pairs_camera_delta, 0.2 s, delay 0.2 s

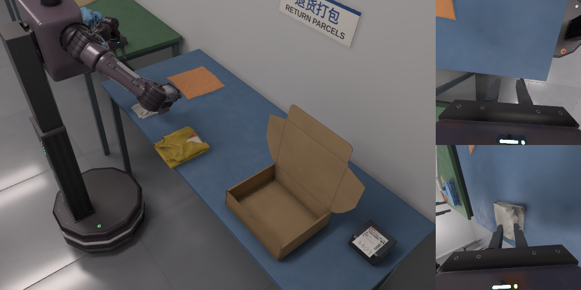R -331 -204 1884, -47 7 88, 39 91 14, 22. L -551 -495 2070, 7 71 70, -79 47 -39, 33. Base. Camera 2042, 4 -71 -70

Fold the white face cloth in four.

R: position x=+1 y=-26 z=-14 rotation rx=-12.1 ry=+6.0 rz=-6.6 | L: position x=+0 y=+0 z=+1 rotation rx=-0.1 ry=+0.1 rz=-0.1 | base forward=+0 left=+0 turn_left=+0.0
